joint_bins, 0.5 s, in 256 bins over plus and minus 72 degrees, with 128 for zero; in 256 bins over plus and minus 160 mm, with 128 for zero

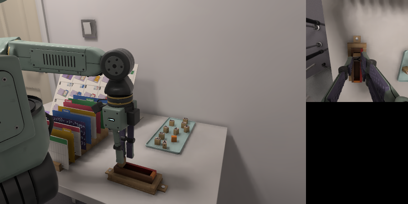R joints -75 110 70 142 62 86 -161, 499 -12 76, 0 0 -100, 100 3 0, 20. Torso joints 557. Base. Camera 116 -279 387, 86 40 -33, 42 -91 0

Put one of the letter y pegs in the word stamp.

128 127 130 129 130 127 128 37 128 128 128 128
